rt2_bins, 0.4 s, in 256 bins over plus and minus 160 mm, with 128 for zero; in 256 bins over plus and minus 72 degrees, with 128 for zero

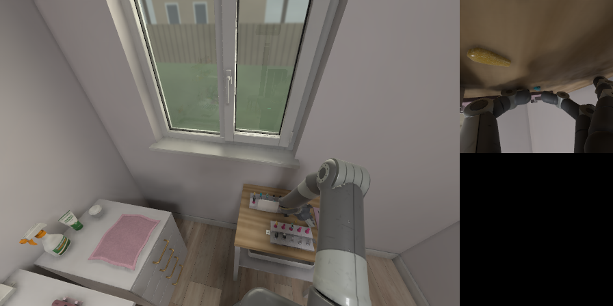R 673 -94 12, 44 -58 -68, 88 43 21, 17, tips 0 -21 157, 30 112 167, 0 19 159, -30 111 167. Base. Camera 21 187 891, 74 28 -62, 35 -94 0

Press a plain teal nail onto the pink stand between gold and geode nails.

0 128 128 128 128 128 128 205 128 126 129 128 133 124 128 128 128 128 133 124 128 128 128
